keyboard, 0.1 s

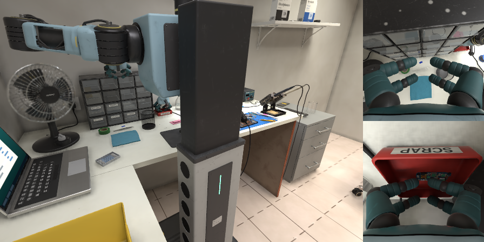R -151 453 1279, -16 94 31, -89 0 -45, 13, tips 19 -15 109, 19 15 110, -19 14 108, -19 -14 108. L -334 155 996, -21 76 61, 94 0 33, 20, tips 19 18 109, 19 -18 109, -19 -18 109, -19 18 109. Base. Camera 1214, -1 39 92, 100 2 0

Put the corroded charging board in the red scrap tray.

R> r1 x1 L> x1
